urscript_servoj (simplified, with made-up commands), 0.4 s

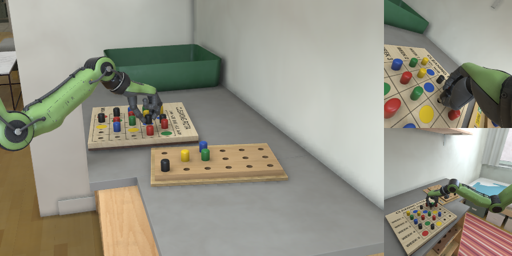R joints 23 12 92 -67 15, 642 -269 866, 22 -6 -97, 94 -25 22, 15, tips 15 31 124, 24 61 125, 6 61 125, -10 43 56. Torso joints 680. Base. Camera -211 -1211 1299, 70 63 -35, 66 -75 -1
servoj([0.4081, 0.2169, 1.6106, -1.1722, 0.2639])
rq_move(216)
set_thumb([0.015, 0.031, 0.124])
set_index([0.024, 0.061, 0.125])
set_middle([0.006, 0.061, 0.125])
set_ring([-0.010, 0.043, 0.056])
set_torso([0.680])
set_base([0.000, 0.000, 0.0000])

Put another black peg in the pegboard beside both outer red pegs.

servoj([0.3999, 0.2150, 1.5927, -1.1447, 0.2592])
rq_move(255)
set_thumb([0.015, 0.041, 0.121])
set_index([0.023, 0.055, 0.123])
set_middle([0.007, 0.058, 0.124])
set_base([0.000, 0.000, 0.0001])
